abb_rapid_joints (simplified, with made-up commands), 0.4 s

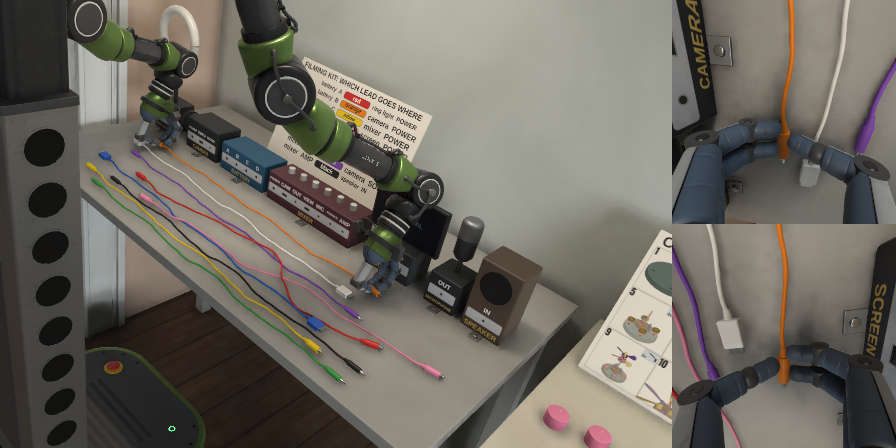R joints 34 16 50 -20 -101 -29, 371 -460 8, 0 0 -100, 100 -4 0, 6, tips 0 -12 128, 12 11 130, -12 11 130. L joints 11 0 72 -7 -104 -12, 381 289 8, 12 0 -99, -99 2 -12, 6, tips 0 12 128, 12 -11 130, -12 -11 130. Torso joints 816. Base. Camera -515 -981 742, 70 51 -50, 66 -73 18
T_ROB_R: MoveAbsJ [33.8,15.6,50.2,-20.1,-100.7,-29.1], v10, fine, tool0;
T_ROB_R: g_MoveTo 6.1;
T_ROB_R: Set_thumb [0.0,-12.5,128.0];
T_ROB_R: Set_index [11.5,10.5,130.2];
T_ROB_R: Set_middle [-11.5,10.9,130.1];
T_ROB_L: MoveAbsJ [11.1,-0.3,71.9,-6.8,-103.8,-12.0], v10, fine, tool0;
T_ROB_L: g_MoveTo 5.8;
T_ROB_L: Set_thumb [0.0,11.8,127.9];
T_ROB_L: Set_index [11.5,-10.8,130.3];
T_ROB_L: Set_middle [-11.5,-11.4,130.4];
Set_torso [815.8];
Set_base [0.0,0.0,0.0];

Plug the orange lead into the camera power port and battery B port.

T_ROB_R: MoveAbsJ [33.8,14.2,54.5,-20.3,-103.5,-30.2], v50, fine, tool0;
T_ROB_R: g_MoveTo 0.0;
T_ROB_R: Set_thumb [0.0,-10.5,127.0];
T_ROB_R: Set_index [11.5,7.8,129.0];
T_ROB_R: Set_middle [-11.5,8.4,129.2];
T_ROB_L: MoveAbsJ [11.2,-1.1,74.8,-7.0,-105.9,-12.4], v40, fine, tool0;
T_ROB_L: g_MoveTo 0.0;
T_ROB_L: Set_thumb [0.0,8.8,126.9];
T_ROB_L: Set_index [11.5,-9.0,129.4];
T_ROB_L: Set_middle [-11.5,-9.6,130.1];
Set_base [-0.2,0.0,0.0];
